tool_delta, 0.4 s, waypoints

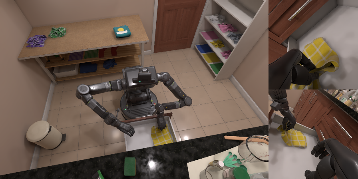R -88 1153 424, 20 98 -7, 92 -21 -33, 46, tips 15 16 124, 21 77 125, 4 78 125, -13 78 122, -28 80 110. L 188 1310 509, 1 100 -5, -16 5 99, 0, tips 16 -38 125, 19 -53 126, 4 -53 125, -12 -46 121, -28 -49 109. Base. Camera 1863, -3 80 60, 100 4 0

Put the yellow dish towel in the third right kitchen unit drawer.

R500500500500500500501t500501500i500500500m500499500r500500500l500500500 L500524524491500500501t502474489i500515494m501506497r500500500
